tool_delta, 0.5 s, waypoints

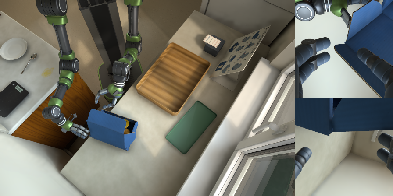R -428 1200 233, 82 37 -43, 44 -90 6, 95, tips 0 -56 145, 12 56 147, -12 56 147. L -296 1035 379, -76 38 -53, 63 65 -42, 38, tips 0 28 146, 12 -27 147, -12 -27 147. Base. Camera 2120, -3 93 37, 100 3 0

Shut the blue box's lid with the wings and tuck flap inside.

R527500457512503499501t500500500i500500500m500500500 L478583451493507533496t500498500i500502500m500502500 B500500500
